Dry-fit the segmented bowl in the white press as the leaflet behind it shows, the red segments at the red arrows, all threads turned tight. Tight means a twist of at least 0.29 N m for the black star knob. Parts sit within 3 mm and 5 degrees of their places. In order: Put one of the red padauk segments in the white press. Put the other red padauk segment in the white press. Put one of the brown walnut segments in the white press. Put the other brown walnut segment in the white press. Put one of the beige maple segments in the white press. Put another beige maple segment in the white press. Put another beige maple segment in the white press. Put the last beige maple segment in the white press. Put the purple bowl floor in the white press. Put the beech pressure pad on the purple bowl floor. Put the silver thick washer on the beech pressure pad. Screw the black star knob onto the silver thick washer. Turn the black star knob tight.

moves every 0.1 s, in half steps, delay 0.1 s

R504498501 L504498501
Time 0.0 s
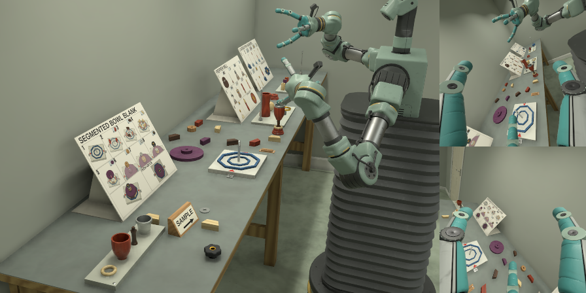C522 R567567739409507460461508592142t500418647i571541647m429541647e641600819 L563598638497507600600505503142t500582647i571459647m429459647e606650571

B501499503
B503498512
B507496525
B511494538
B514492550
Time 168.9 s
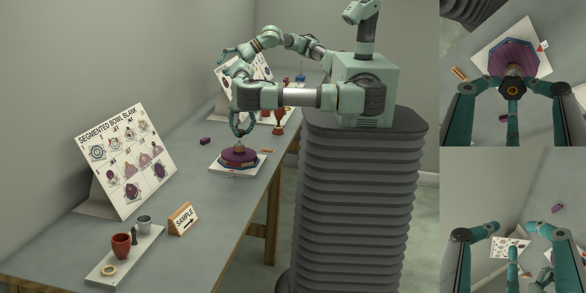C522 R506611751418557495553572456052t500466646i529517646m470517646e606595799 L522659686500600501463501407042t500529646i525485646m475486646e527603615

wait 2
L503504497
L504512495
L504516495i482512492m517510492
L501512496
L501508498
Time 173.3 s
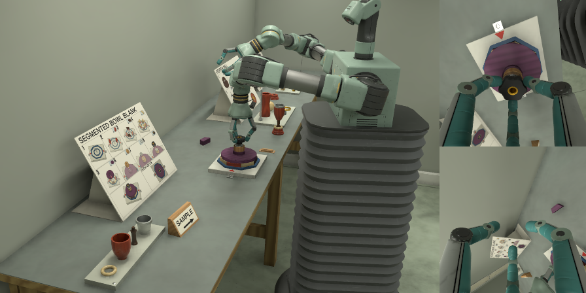C522 R507611751418557495553572456052t500466646i529517646m470517646e606595799 L521666685500600500596500472042t500529646i526486646m475486646e529584619

L501500498500524500500t500501500i500499500m499500500
L501500498500498500500t500502500i501499500m498500500
L501500498500478500500t500503500i502499500m497499500
L503498497500450500500t500503500i502499500
L502496499500422500500m498499500e497516497
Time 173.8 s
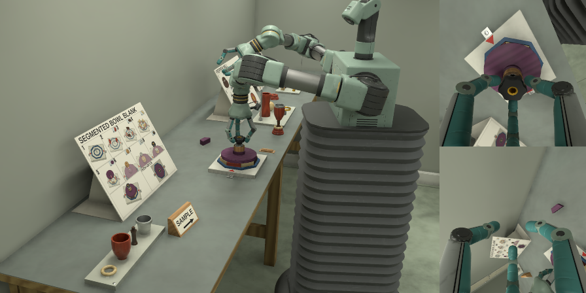C522 R506611751418557495554572456052t500466646i529517646m470517646e606595799 L521667685500600500593500463048t500532646i528484646m473485646e529584619

L502496499500392500500t500502500i502499500m498499500
L502498499502374501500m498498500
L503498497500362500500t500501500i502499500
L503498497500358500500
L503496497500358500500
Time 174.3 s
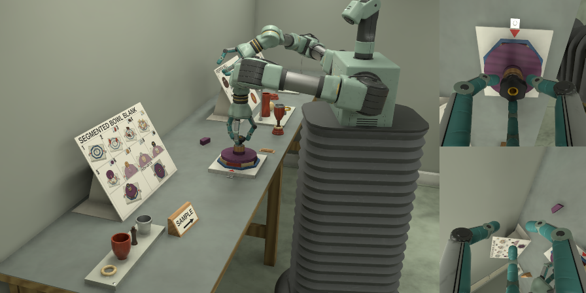C522 R506611751418557495553572456052t500466646i529517646m470517646e606594799 L521667685500600500590500543054t500535646i530482646m470483646e528587618

L502498499500358500500
L502498499500358500500
L502498499500358500500
L501498496500358500500
L503496497500358500500
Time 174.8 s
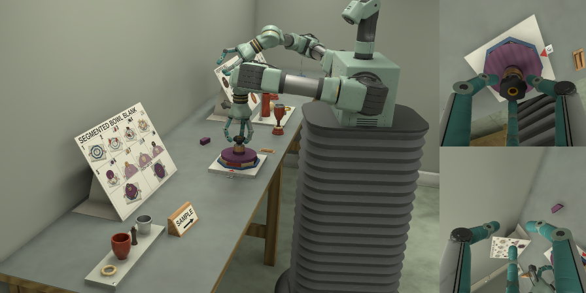C522 R507611751418557495553572456052t500466646i529517646m470517646e606594799 L521667685500600500498500600054t500535646i531482646m470482646e527590617

L503498497500358500500e497532497
L502496499500358500500
L502498499500358500500
L501496498499358502500
L501498498500358500500
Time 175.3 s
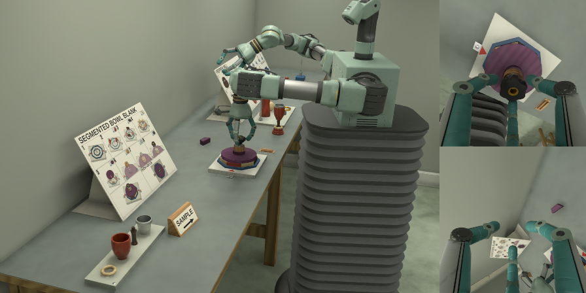C522 R507611751418557495554572456052t500466646i529517646m470517646e606595799 L521666685500600500418500558054t500535646i531482646m470482646e527596616

L502498499500358500500
L503498497500358500500
L503498497500358500500
L502498499500358500500
L502498499500358500500e502542501
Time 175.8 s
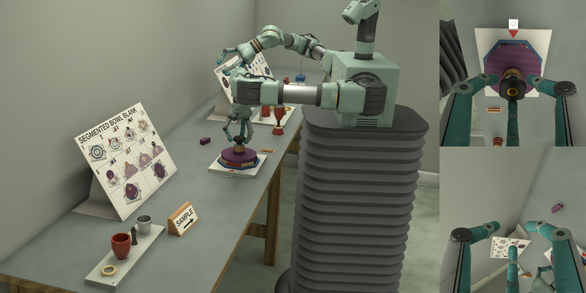C522 R506611751418557495553572456052t500466646i529517646m470517646e606595799 L521666685500600500409500459054t500535646i531482646m470482646e527602615

L502498499500358500500
L502498499500360500500t500497500i497502500m503502500
L503498497500370500500t500496500i496502500
L502496499500388500500t500496500m503502500
L502498499500424500500t500496500i496502500m503502500
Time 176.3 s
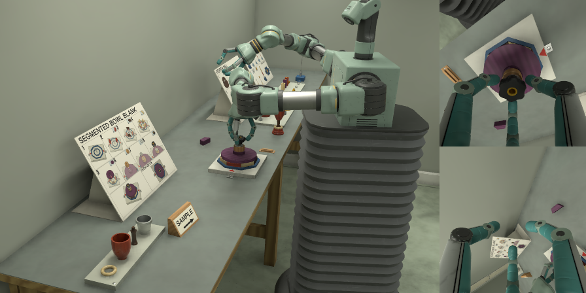C522 R506611751418557495553572456052t500466646i529517646m470517646e606595799 L521667685500600500486500401048t500532646i528484646m472484646e527610615

Lt500496500i497502500m503502500
Lt500501500i501500500m503502500
Lt500496499i494503498m506503498
Lt500489496i486507495m513507495
Lt500484494i480511491m518511492
Li481510492
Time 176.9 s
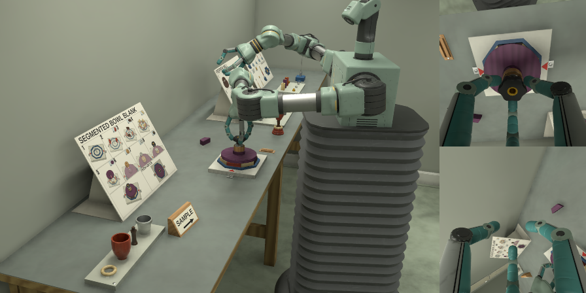C522 R506611751418557495554572456052t500466646i529517646m470517646e606595799 L521667686500600500510500401042t500529646i525485646m475486646e527611615

hold
L501496496500512500500
L501496496500534500500
L501496496500566500500
L503496497500598500500
L503496497501620502500
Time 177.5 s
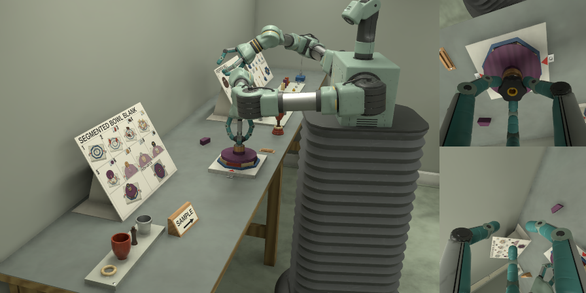C522 R507611751418557495553572456052t500466646i529517646m470517646e606595799 L521667685500600500479500402042t500528646i525485646m474486646e527608615

L502496499502632501500
L502496499500636500500i483512492m519508492
L501496498500638500500
L503496497499638502500
L503496497500638500500
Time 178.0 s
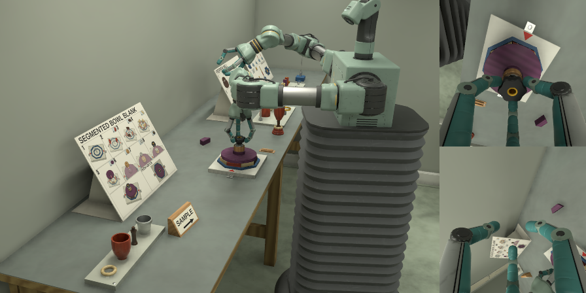C522 R506611751418557495553572456052t500466646i529517646m470517646e606595799 L521667686500600500407500463042t500528646i525485646m475486646e527601615

L503496497500638500500
L503496497500638500500
L503496497500638500500e502478507
L503496497499638502500
L501496496500638500500
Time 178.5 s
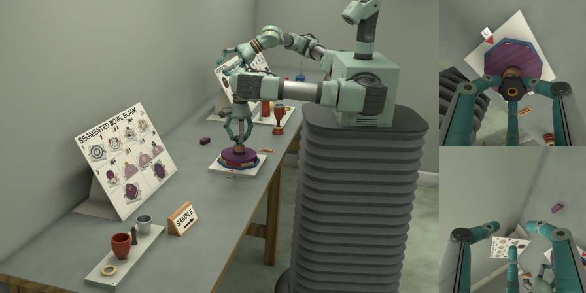C522 R506611751418557495553572456052t500466646i529517646m470517646e606595799 L521667686500600500419500559042t500529646i525485646m475486646e527595616

L501496496500638500500
L501496496500638500500
L501496496502638501500
L501496496502638501500
L501496496500638500500
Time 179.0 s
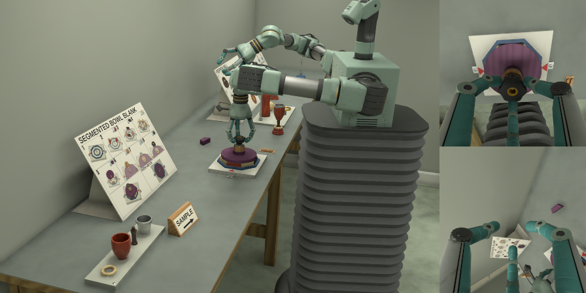C522 R507611751418557495553572456052t500466646i529517646m470517646e606595799 L522667686500600500516500599042t500529646i525486646m475486646e528590617

L501496496499638502500
L501496496499638502500
L501496496502638501500
L501496496500638500500
L501496496500638500500
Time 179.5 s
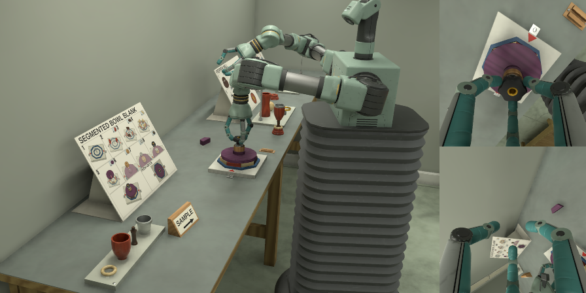C522 R507611751418557495553572456052t500466646i529517646m470517646e606595799 L522667686500600500588500548042t500529646i526486646m475486646e528586618

L501496498499638502500
L501496498500626500500
L501496496500604500500
L501496498500572500500t500493498i491505497m509505497
Lt500501500i499500500m500501500
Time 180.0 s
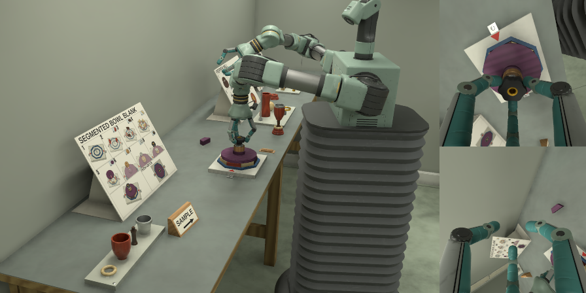C522 R507611751418557495553572456052t500466646i529517646m470517646e606595799 L522667685500600500594500466042t500529646i526486646m475486646e529584619

L501496498500508500500t500501500i501499500m499499500
L503498497500488500500t500502500i502499500m498498500
L503498497500470500500t500503500i503499500m498498500e497514495
L503498497500454500500
L502498499500428500500m498499500
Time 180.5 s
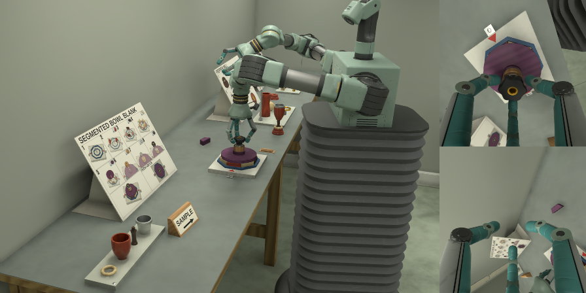C522 R506611751418557495553572456052t500466646i529517646m470517646e606595799 L521667685500600500596500474050t500533646i529484646m472484646e529585619

L502496499502400501500t500501500i501499500m498498500
L502498499502378501500t500501500
L503498497500368500500t500501500i501499500m498499500
L503498497500366500500t500501500i501499500
L501496496500364500500
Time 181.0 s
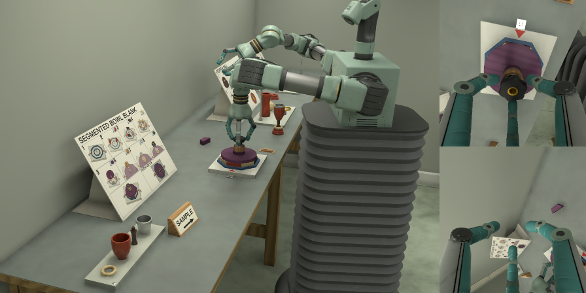C522 R507611751418557495553572456052t500466646i529517646m470517646e606595799 L521667685500600500584500554054t500535646i530483646m470483646e528587618

L502498499500364500500
L502498499500364500500
L502498499500364500500
L502496499500362500500
L503498497500362500500
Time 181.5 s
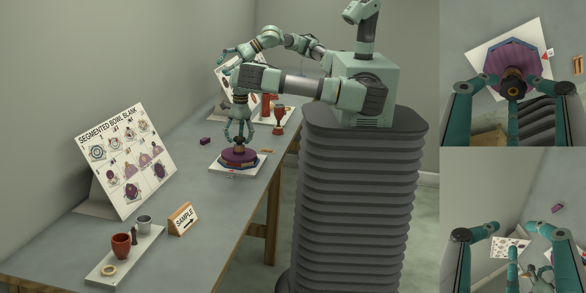C522 R507611751418557495553572456052t500466646i529517646m470517646e606595799 L521667685500600500500500600055t500535646i531483646m469483646e528590617

L502498499502364501500e496532499
L503498497500364500500
L502496499500364500500
L501498496500364500500
L501498498500364500500
